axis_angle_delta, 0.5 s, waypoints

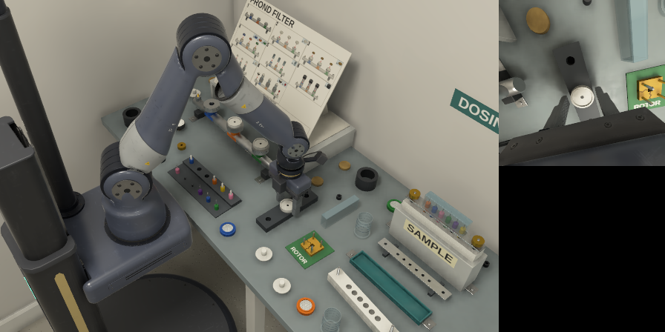R 407 -173 833, 0 0 -100, 0 -100 0, 52. Base. Camera -233 -850 1892, 43 57 -70, 79 -61 -1

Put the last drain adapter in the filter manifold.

position: 0.0 0.0 0.0; rotation: 0.18 0.25 0.95 0.7; gripper: 3.9
base: 0.1 0.0 0.0
